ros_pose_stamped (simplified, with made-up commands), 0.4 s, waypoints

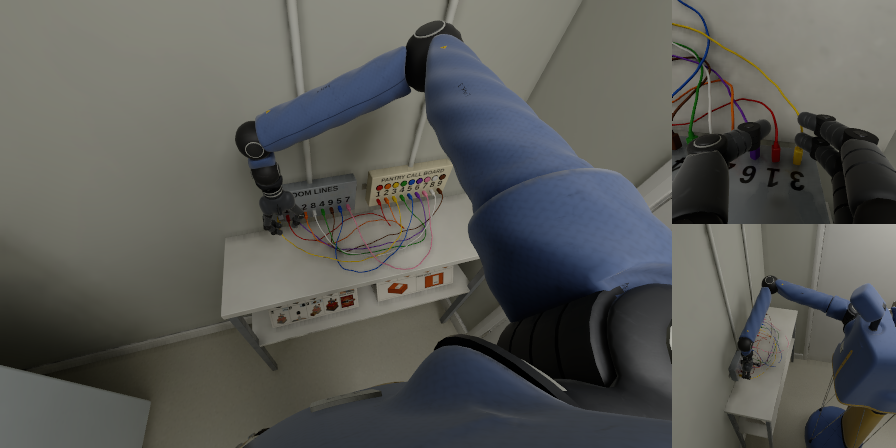R 743 -88 127, 9 -9 -99, 12 99 -8, 33, tips 0 -29 177, 15 27 178, -15 26 178. Base. Head -22 48. Camera 129 -34 796, 62 -25 -75, -37 -93 0
pose: {position: {x: 0.7434, y: -0.0880, z: 0.1271}, orientation: {x: 0.060, y: 0.996, z: -0.041, w: 0.050}}
gripper: {position: 0.0327}
thumb: {thumb_x: 0.0000, thumb_y: -0.0288, thumb_z: 0.1770}
index: {index_x: 0.0152, index_y: 0.0270, index_z: 0.1780}
middle: {middle_x: -0.0152, middle_y: 0.0258, middle_z: 0.1780}
base: {forward: 0.0000, left: 0.0000, turn_left: 0.000}
head: {pan: -0.384, tilt: 0.837}

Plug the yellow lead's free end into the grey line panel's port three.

pose: {position: {x: 0.6708, y: -0.0983, z: 0.1694}, orientation: {x: 0.068, y: 0.995, z: -0.028, w: 0.070}}
gripper: {position: 0.0614}
thumb: {thumb_x: 0.0000, thumb_y: -0.0419, thumb_z: 0.1769}
index: {index_x: 0.0152, index_y: 0.0404, index_z: 0.1779}
middle: {middle_x: -0.0152, middle_y: 0.0422, middle_z: 0.1781}
base: {forward: 0.0003, left: 0.0000, turn_left: 0.000}
